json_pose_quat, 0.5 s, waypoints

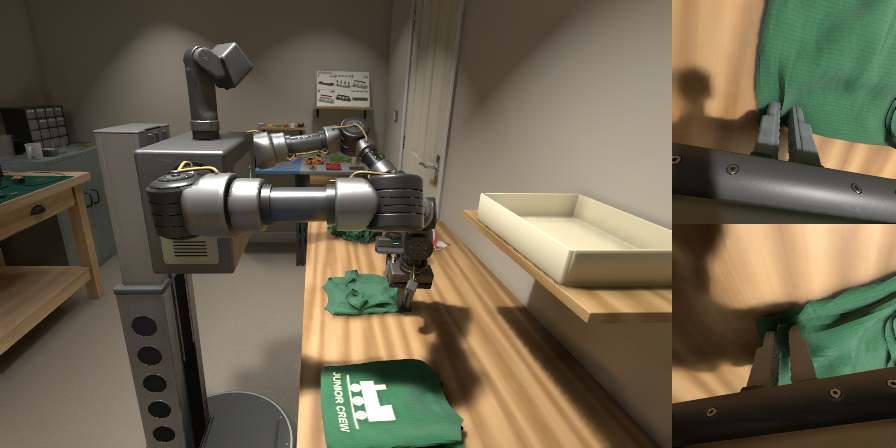R 550 -41 21, -5 23 -97, -100 0 5, 12. L 549 113 22, -4 -22 -97, -100 0 4, 10. Base. Camera 309 -908 566, 6 94 -34, 100 -5 2
{"right": {"position": [0.550, -0.041, 0.021], "rotation": [0.064, -0.700, 0.705, 0.098], "gripper": 0.012}, "left": {"position": [0.549, 0.113, 0.022], "rotation": [0.095, 0.704, -0.701, 0.064], "gripper": 0.010}, "base": [0.000, 0.000, 0.000]}

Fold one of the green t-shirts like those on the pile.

{"right": {"position": [0.550, -0.041, 0.016], "rotation": [0.061, -0.699, 0.706, 0.098], "gripper": 0.007}, "left": {"position": [0.548, 0.113, 0.017], "rotation": [0.096, 0.704, -0.701, 0.060], "gripper": 0.007}}
